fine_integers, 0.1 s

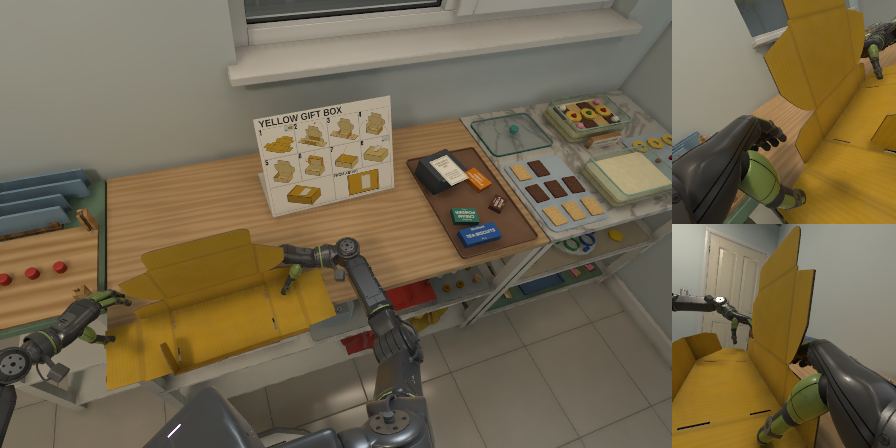R 519 -123 52, -16 77 -62, 51 61 61, 96, tips 15 -12 123, 21 97 126, 4 106 125, -12 107 122, -28 105 102. L 508 245 60, 16 -43 -89, -76 51 -39, 73, tips 15 -3 125, 21 -90 125, 4 -91 125, -12 -91 122, -28 -93 108. Base. Camera 41 -79 980, 53 -24 -82, -32 -95 7
51937,-12273,5159,-5779,-24692,-11096,9600,1541,-1158,12318,2106,9716,12611,408,10627,12531,-1201,10710,12154,-2757,10493,10183,50811,24493,6039,13371,-26869,7312,7277,1517,-302,12481,2088,-9049,12546,366,-9110,12507,-1244,-9109,12174,-2794,-9290,10793,0,0,0

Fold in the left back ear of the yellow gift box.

51747,-12378,4077,-5625,-24757,-11282,9600,-254,-2648,11323,2206,9506,12697,409,10619,12513,-1218,10738,12117,-2768,10512,10198,50973,21836,3933,13389,-26925,7244,7302,1531,-271,12479,2085,-9069,12544,364,-9122,12505,-1251,-9083,12172,-2806,-9307,10796,-4,-17,3
